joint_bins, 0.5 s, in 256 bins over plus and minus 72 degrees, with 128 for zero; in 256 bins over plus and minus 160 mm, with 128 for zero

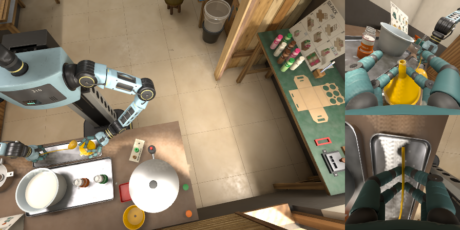R joints 75 61 -125 128 -126 62 72, 266 -227 46, -6 -4 -100, -99 -12 7, 0, tips 18 -6 129, 19 9 128, -19 8 129, -19 -6 129. L joints 15 63 -83 110 -145 -37 -68, 307 72 129, 44 -90 -5, -79 -41 46, 72, tips 19 44 131, 19 -45 131, -19 -14 129, -19 14 129. Torso joints 764. Base. Camera 593 510 1192, -35 7 -93, 19 98 0

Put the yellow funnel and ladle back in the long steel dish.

122 125 130 123 123 125 129 0 128 128 128 128 128 128 128 128 128 128 128 128 137 122 112 117 126 122 96 165 128 128 128 128 128 128 128 128 128 128 128 128 128 128 128 128
